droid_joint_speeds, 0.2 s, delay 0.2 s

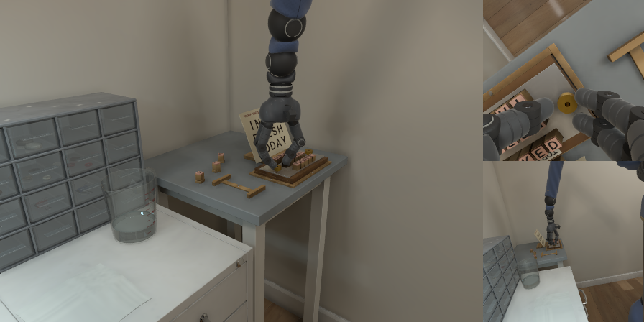R joints 8 128 -98 110 -2 17 94, 15 -903 59, -1 0 -100, 99 -16 -1, 21, tips 0 -22 176, 15 22 178, -15 21 178. Torso joints 676. Base. Camera 445 -89 409, -34 -87 -36, -93 37 -1

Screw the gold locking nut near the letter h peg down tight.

[-0.34, -0.03, 0.07, -0.01, 0.29, -0.02, -1.77, 0.86, 0.000, 0.000, 0.000, 0.000, 0.000, 0.000, 0.000, 0.000, 0.000, 0.000, 0.000, 0.000, 0.00]
